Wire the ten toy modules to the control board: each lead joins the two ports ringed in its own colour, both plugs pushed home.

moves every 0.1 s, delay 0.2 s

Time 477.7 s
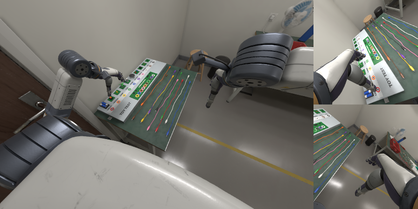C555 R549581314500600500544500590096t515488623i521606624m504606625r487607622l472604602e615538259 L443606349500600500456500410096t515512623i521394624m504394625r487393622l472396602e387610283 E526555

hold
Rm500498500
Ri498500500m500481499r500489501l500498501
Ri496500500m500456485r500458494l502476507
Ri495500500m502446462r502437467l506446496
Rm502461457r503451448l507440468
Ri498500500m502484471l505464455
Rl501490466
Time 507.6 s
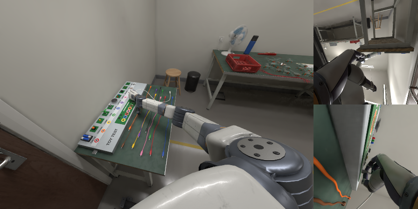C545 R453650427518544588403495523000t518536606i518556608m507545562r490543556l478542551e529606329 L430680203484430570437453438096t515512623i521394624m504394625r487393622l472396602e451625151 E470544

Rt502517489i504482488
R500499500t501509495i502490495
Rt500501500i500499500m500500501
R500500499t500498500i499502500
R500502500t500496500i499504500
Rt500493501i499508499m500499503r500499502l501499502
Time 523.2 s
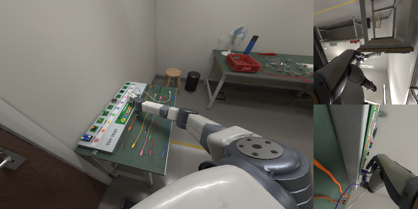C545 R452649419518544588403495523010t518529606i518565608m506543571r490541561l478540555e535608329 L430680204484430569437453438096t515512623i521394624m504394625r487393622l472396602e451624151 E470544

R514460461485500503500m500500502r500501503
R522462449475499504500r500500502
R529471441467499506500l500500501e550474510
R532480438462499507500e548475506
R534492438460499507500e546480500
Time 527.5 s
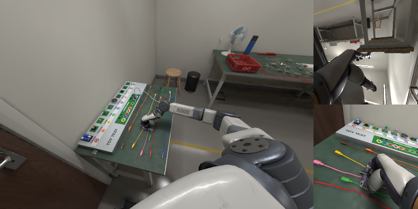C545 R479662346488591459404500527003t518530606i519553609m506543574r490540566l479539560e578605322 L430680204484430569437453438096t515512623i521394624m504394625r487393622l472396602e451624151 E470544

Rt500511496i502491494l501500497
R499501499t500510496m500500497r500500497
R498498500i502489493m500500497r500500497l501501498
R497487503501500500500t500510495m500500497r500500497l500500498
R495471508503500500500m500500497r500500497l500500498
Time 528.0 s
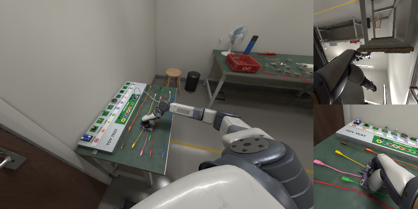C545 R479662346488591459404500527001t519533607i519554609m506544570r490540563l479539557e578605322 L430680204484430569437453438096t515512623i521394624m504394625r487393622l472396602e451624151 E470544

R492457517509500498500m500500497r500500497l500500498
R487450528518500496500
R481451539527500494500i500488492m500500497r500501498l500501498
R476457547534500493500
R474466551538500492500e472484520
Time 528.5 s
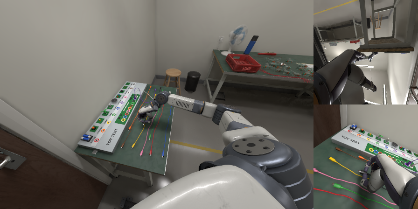C545 R474643357493598479404499527000t518534607i521554609m506544565r490540558l479540553e576598328 L430680204484430569437453438096t515512623i521394624m504394625r487393622l472396602e451624151 E470544

R473474553540500491500m500501498r499501499l500501499e468488517
R472482556542500491500
R471489557544500490500
R471498558544500490500r500502499
R471506557544501491500
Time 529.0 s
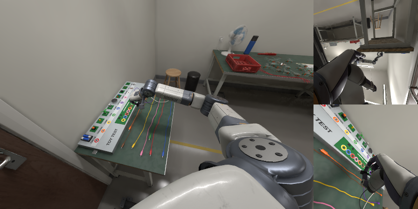C545 R462631385508590544403496525001t518534607i520554609m506545563r490541557l478542551e560594335 L430680204484430569437453438096t515512623i521394624m504394625r487393622l472396602e451625151 E470544

R473516553541500492500
R477526544534500493500
R484532532524499494500
R490532518513499497500
R496526508e487509494
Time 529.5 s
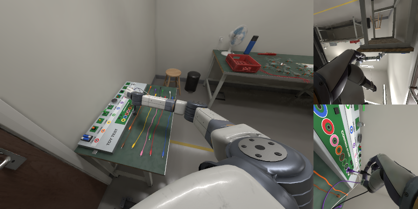C545 R451635409518551584403494524001t518534607i520554609m506545562r490543556l478542551e544601334 L430680204484430570437453438096t515512623i521394624m504394625r487393622l472396602e451625151 E470544

R499516503e494504498
R501508501
hold
hold
hold
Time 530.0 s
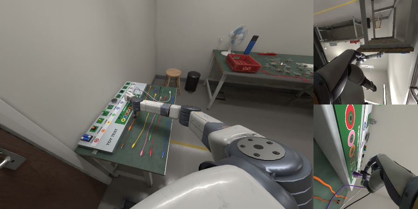C545 R449643413518544588403494522001t518534607i520554609m506545562r490543556l478542551e537605331 L430680204484430569437453438096t515512623i521394624m504394625r487393622l472396602e451624151 E470544

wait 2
R500506500500500499500t501514492i502484489m500500501
R500511501t501518489i503480485
R499512500500500499500
R499509500
R500506499m500500499
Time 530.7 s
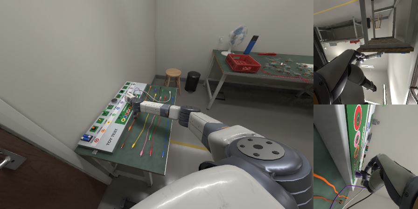C545 R450646413518544588403495522001t518534607i519554610m506545563r490543556l478542551e536607330 L430680204484430569437453438096t515512623i521394624m504394625r487393622l472396602e451624151 E470544

R501504500
R500505500
R500507500
hold
hold
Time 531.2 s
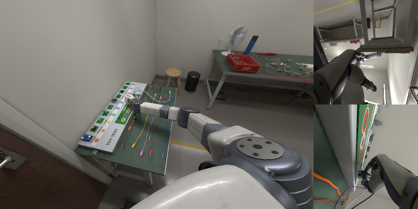C545 R449648413518544588403495522000t517534607i519554610m506545562r490543556l478542551e536608330 L430680204484430569437453438096t515512623i521394624m504394625r487393622l472396602e451624151 E470544

R501505500
hold
hold
R502506500t504522486i506476479
R502508500t504523485i506475478
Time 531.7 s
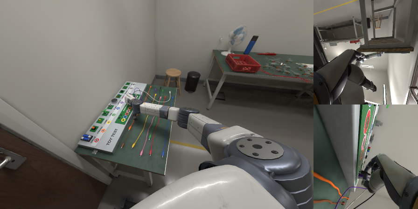C545 R449648413518543588403495522000t517534606i519554610m506545562r490543556l478542551e536608330 L430680204484430569437453438096t515512623i521394624m504394625r487393622l472396602e451624152 E470544

R503510500
R503511500
R503513500
R504514500
R504516500
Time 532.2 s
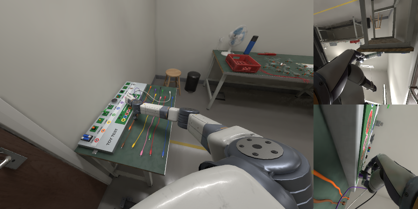C545 R449649414518543588403495522000t516535606i519555610m506545562r490543556l478542551e535608330 L430680204484430569437453438096t515512623i521394624m504394625r487393622l472396602e451625152 E470544

R504517500
hold
R503513501
hold
hold
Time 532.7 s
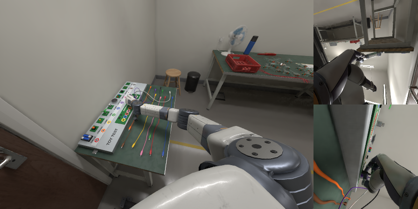C545 R449650414517543589403494522000t516535606i518555610m506545562r490543556l478542551e535609329 L430680204484430569437453438096t515512623i521394624m504394625r487393622l472396602e451625152 E470544

hold
R502508501
R501504501
R501501501
R500498501
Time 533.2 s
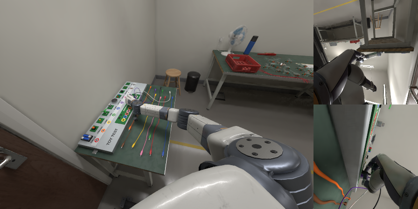C545 R450650413518544588403495522000t516535606i519555610m506545562r490543556l478542551e535609329 L430680204484430569437453438096t515512623i521394624m504394625r487393622l472396602e451625152 E470544

hold
hold
hold
Rt503521486i506477482
R500500500t501510494i502488493
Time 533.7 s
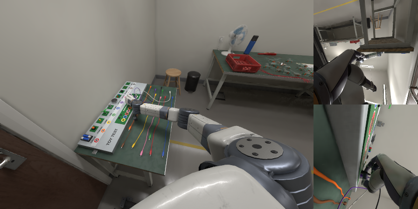C545 R450650413518544588403495522000t517535607i519554610m506545562r490543556l478542551e536608329 L430680204484430569437453438096t515512623i521394624m504394625r487393622l472396602e451624151 E470544

R500501500t500499500i500500501
Rt500497500i500502500
R501502501t499495500i499504499
R501501501t499491500i498512498m500499504r500499502l500499502
R500497499t500494500i498512498m500499506r500499504l500499503
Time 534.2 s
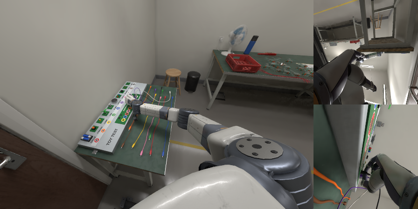C545 R450650413518544588403495522004t518531607i519557610m506545562r490543556l478542551e536609329 L430680204484430569437453438096t515512623i521394624m504394625r487393622l472396602e451624151 E470544

R500492495t500501500i499506499m500500507r500497505
R502480487499500500500i500499500m500500506r500499506l501499505
R506470477496500501500i500497500m500500505
R514463464488500503500m500500504r500501503l501499504e535484511
R523464453480500504500r500500502l500500502e543479512
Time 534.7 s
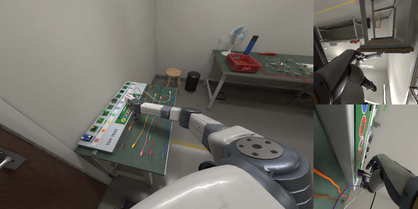C545 R450645410518544588403495522011t517529607i517566608m506544571r490540563l478540556e538608329 L430680203484430569437453438096t515512623i521394624m504394625r487393622l472396602e452624151 E470544

R530470446473500504500l500500501
R534479444469500505500r500499501
R536487443467500506500
R537494443466499506500
R537501443466499506500
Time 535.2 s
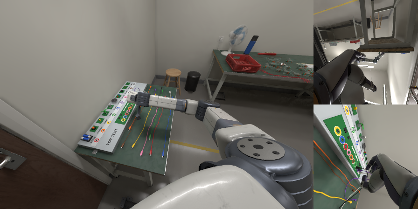C545 R464632382512578561403497524010t517529607i517565608m506544574r490540566l479539559e562598333 L430680204484430569437453438096t515512623i521394624m504394625r487393622l472396602e451624151 E470544

R536507445466500506500e544486489
R535515446467500506500
R535521449468500505500
R531527455472500505500
R524529464478500504500
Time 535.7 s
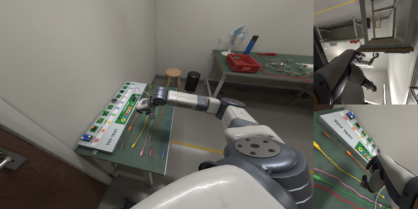C545 R479636356503598517403499524010t517529607i517565608m506544574r490540566l479539559e579593328 L430680204484430569437453438096t515512623i521394624m504394625r487393622l472396602e451624151 E470544

R516529475486500502500
R509526486
R504518494
R502510498
hold
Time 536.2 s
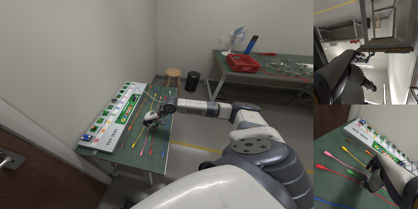C545 R488649342499600492403501523010t517529607i517565608m506544574r490540566l479539559e591593321 L430680204484430569437453438096t515512623i521394624m504394625r487393622l472396602e451624151 E470544

R500501501
hold
hold
R500500500
hold
hold
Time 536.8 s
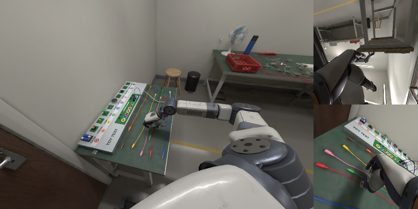C545 R488650342499600492403501523010t517529607i517565608m506544574r490540566l479539559e591593321 L430680204484430569437453438096t515512623i521394624m504394625r487393622l472396602e451624151 E470544

R499505497496500501500
R498510493491500503500
R496515486482500505500
R496518481476500506500
R496524482478500506500
R497526488485500504500
R498521494493500502500
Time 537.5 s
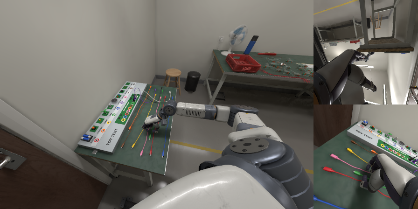C545 R486656335492594468403500523010t517529607i517565608m506544574r490540566l479539559e589598319 L430680204484430569437453438096t515512623i521394624m504394625r487393622l472396602e451624151 E470544

R499511498
hold
hold
hold
Rt500505500i500496501
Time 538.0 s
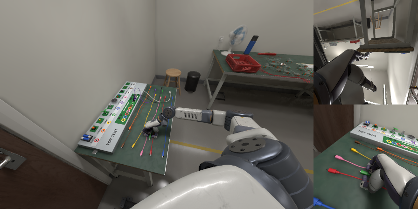C545 R485662333489591459403499523010t517529607i518564607m506544574r490540566l479539559e588601318 L430680204484430569437453438096t515512623i521394624m504394625r487393622l472396602e451625151 E470544

hold
R501503499i500498500
Ri500501500
Rt500502500
Rt500499499i500499500
Rt500500498i500496499m500500499r500500499
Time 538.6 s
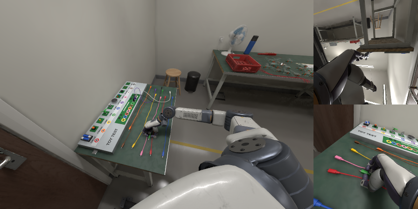C545 R485662333489591459403499523005t517533607i518563607m506544574r490540566l479539559e588601318 L430680204484430569437453438096t515512623i521394624m504394625r487393622l472396602e451625151 E470544

Rt501503497i501493498m500500497r500500497l500500498
Rt501507496i502490496l501500497
Rt500503501i500502501m500500502r500500501l500500501
Rt500498501i500501501m500500503
Rt500501500i500497500m499500500r500501500l500500501
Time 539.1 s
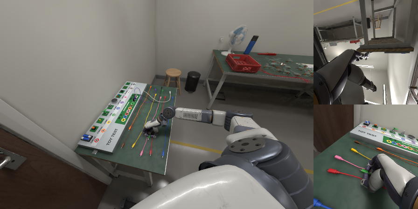C545 R485663332489591459403499523000t518536604i519559606m506544571r490540563l479540557e588601318 L430680204484430569437453438096t515512623i521394624m504394625r487393622l472396602e451624151 E470544

Rt501505497i501493498m500500497r500500497l501500497
Rt501507497i501492498r500500497
R501500500t501507497i501493497m500500497r500500497
R501496499i501493497m500500497r500500497l500500498
R499485503501500500500i501492497m500500497l500500498
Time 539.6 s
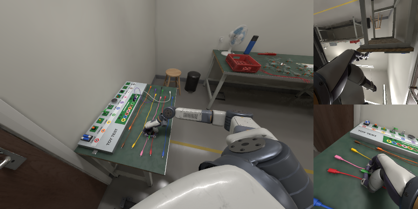C545 R485662333489591459403499523000t518536605i519559606m506544571r490540563l479539557e588601318 L430680204484430569437453438096t515512623i521394624m504394625r487393622l472396602e451624151 E470544

R495467510503500500500t500508497m500500497r500500497l500501498
R488454522510499499500m500500497l500501498
R482450534520498498500
R475452544529497498500t501509496i502492496m500500497r500501498l500501498e481484522
R471459550534496498500
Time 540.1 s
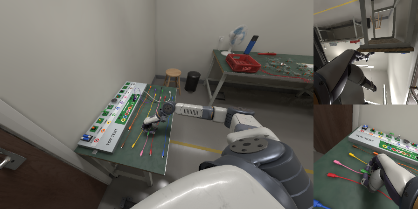C545 R482650338491594467403498522000t518537606i518558607m506544566r490540558l479540553e586596323 L430680204484430569437453438096t515512623i521394624m504394625r487393622l472396602e451624151 E470544

R469468554538496498500
R467476557540496497500i501491495m500501499r499501499l500501499
R467483558542496497500
R466489559543496497500
R465497560543495498500t501508495r500502499
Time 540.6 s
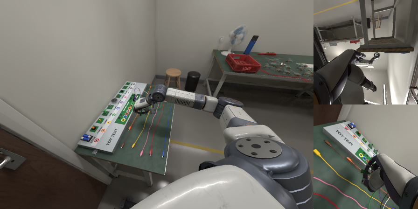C545 R470634363495598518401492514000t518537606i519558608m506544563r490541557l478542551e576593330 L430680204484430569437453438096t515512623i521394624m504394625r487393622l472396602e451624151 E470544

R465505561543495497500
R468515557541496497500
R471524551536496498500
R478531537526497499500
R486533523515498499500
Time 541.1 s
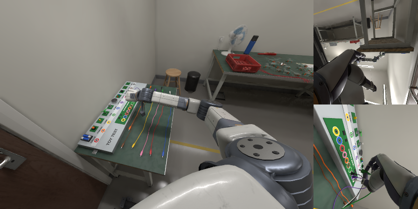C545 R453632397496559580400493501000t518537606i519558607m506545563r490543555l478542551e554603332 L430680204484430569437453438096t515512623i521394624m504394625r487393622l472396602e451624151 E470544

R494528510
R499518504
R501509501
R500504500
hold
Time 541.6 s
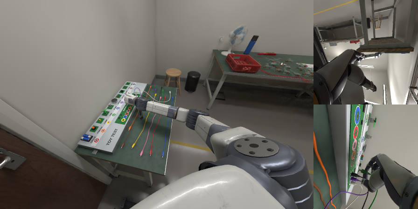C545 R448642406495544590400494497000t518537606i519558607m506545563r490543555l478542551e547610328 L430680204484430570437453438096t515512623i521394624m504394625r487393622l472396602e451624151 E470544

hold
hold
hold
hold
hold
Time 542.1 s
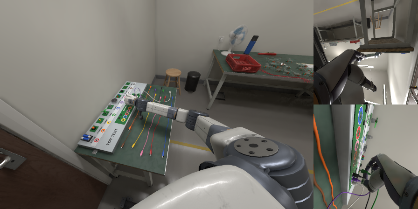C545 R448643406495544590400494497000t518537606i519558607m506545563r490543555l478542551e547611327 L430680204484430569437453438096t515512623i521394624m504394625r487393622l472396602e451624151 E470544

hold
hold
hold
hold
R502503500t501511494i502490494r500500501
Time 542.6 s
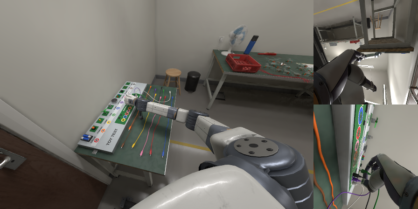C545 R448643406495544590400494497000t518537606i519558607m506545563r490543555l478542551e547611327 L430680204484430569437453438096t515512623i521394624m504394625r487393622l472396602e451624151 E470544

R503506500500499499500t502516490i503485491
R503508500t502517489i503484490
R501508500
R500508499
R500507499t502518489r500500499
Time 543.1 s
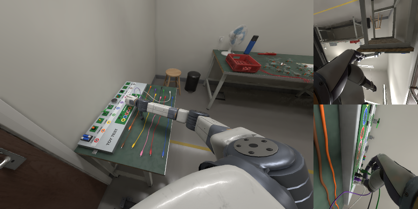C545 R448646406494544590400495496000t518537606i519558607m506545563r490543556l478542551e547611327 L430680204484430569437453438096t515512623i521394624m504394625r487393622l472396602e451624151 E470544

R500505500
R500504500
R499506499
R499507499
hold
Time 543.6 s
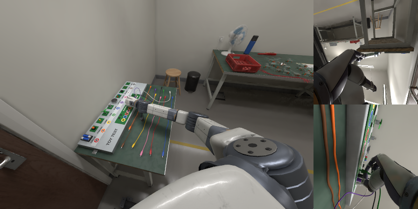C545 R448648406494544590400495496000t518537606i519558608m506545563r490543556l478542551e546613326 L430680204484430569437453438096t515512623i521394624m504394625r487393622l472396602e451624151 E470544

R500505500
hold
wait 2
R501505500
R502507500t505521485i505480485
R502508500t505522485i505479485
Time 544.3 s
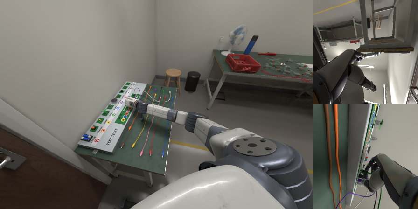C545 R448649406494544590400495496000t517537606i519558608m506545563r490543556l478542551e546613326 L430680204484430569437453438096t515512623i521394624m504394625r487393622l472396602e451624151 E470544

R502510500t505523484i505478484
R502511500
R502513500
R502515500
R502517501
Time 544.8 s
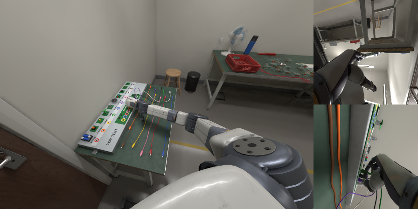C545 R449649406494543590400494496000t517537606i518558608m506545563r490543556l478542551e546614326 L430680204484430569437453438096t515512623i521394624m504394625r487393622l472396602e451624152 E470544

R502517501
R503516500
hold
hold
hold
